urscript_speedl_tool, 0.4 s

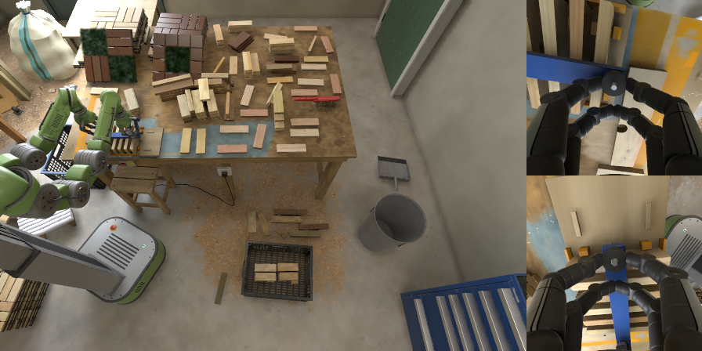R -669 1240 876, 1 100 -1, -5 0 -100, 21, tips 18 -18 146, 18 19 146, -18 6 141, -18 -4 141. L -862 1241 888, 0 100 0, -99 0 -17, 21, tips 18 18 146, 18 -19 146, -18 -5 141, -18 5 141. Base. Camera 2091, 1 89 45, 100 -2 0

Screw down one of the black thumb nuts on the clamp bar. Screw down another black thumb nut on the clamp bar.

speedl(in_tool([0.018, -0.035, 0.001, -0.01, 0.00, 2.24]), a=5) # right
rq_move(242) # right
set_thumb([0.000, 0.000, 0.000]) # right
set_index([0.000, 0.000, 0.000]) # right
set_middle([0.000, 0.000, 0.000]) # right
set_ring([0.000, 0.000, 0.000]) # right
speedl(in_tool([0.014, -0.037, 0.000, 0.00, 0.01, 2.06]), a=5) # left
rq_move(243) # left
set_thumb([0.000, 0.000, 0.000]) # left
set_index([0.000, 0.000, 0.000]) # left
set_middle([0.000, 0.000, 0.000]) # left
set_ring([0.000, 0.000, 0.000]) # left
set_base([0.000, 0.000, 0.000])
